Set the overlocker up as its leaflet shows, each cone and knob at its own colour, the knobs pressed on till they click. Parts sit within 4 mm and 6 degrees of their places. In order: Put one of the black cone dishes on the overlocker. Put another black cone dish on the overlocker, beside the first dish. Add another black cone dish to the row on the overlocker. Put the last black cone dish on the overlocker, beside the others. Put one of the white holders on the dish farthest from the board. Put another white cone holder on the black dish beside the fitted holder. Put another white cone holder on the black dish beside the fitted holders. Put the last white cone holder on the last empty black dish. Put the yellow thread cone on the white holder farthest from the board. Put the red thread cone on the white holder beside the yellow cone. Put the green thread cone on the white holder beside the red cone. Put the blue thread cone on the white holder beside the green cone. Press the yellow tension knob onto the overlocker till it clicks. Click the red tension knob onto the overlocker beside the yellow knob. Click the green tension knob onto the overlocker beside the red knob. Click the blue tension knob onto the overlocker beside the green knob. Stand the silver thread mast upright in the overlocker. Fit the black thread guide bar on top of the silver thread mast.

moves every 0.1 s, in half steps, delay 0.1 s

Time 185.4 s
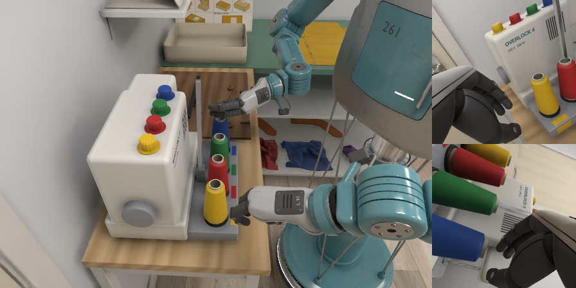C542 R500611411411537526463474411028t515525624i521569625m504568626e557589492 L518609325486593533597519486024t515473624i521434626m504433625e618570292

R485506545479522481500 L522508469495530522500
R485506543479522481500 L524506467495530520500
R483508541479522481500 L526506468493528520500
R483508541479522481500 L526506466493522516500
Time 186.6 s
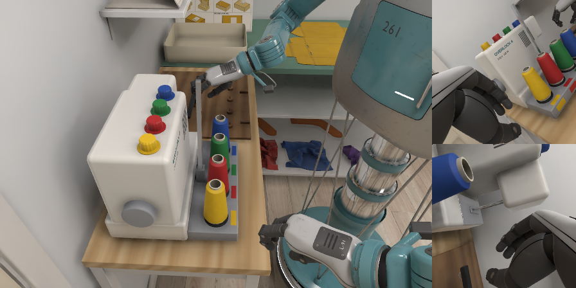C542 R490618440455584531414469459028t515525624i521569625m504568626e559583504 L527611313476591532582537456024t515473624i521434626m504433625e628571289

R479514547479522481500
R479514547479522481500
R481514547479522481500
R481516549479522481500e497474524
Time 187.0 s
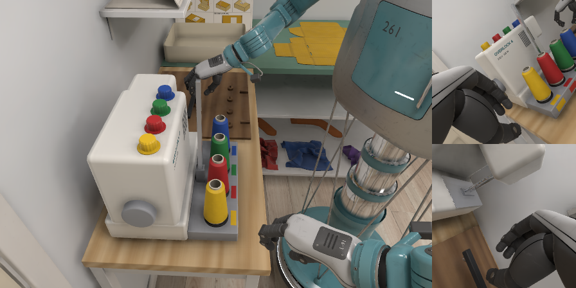C542 R487621448470593524406476476028t515525624i521569625m504568626e559580507 L527611313476591532582537456024t515473624i521434626m504433625e628571289

R481518551477522481500
R481520555479522481500
R483520555479522481500
R483520557479522481500
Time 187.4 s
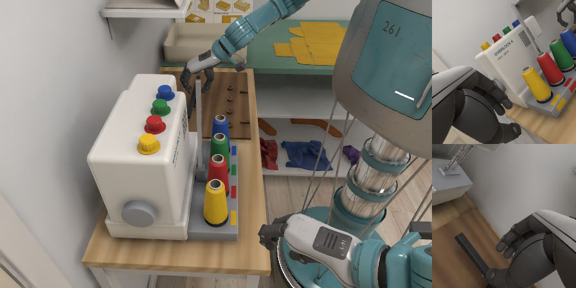C542 R484625459487598512401488494028t515525624i521569625m504568626e559575512 L527611313476591532582537456024t515473624i521434626m504433625e628571289

R482524559479522481500
R482528559485516487500
R485528555492508494500
R492516536
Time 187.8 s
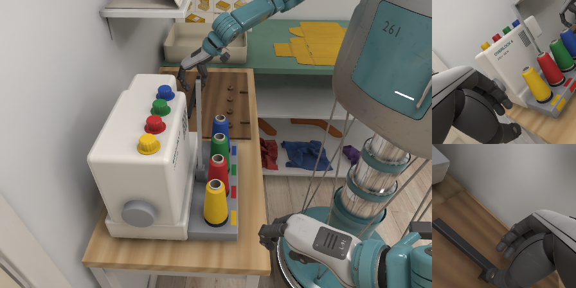C542 R480632472500600500400500509028t515525624i521569625m504568626e560570517 L527611313476591532582537456024t515473624i521434626m504433625e628571289

hold
R500500500
hold
hold
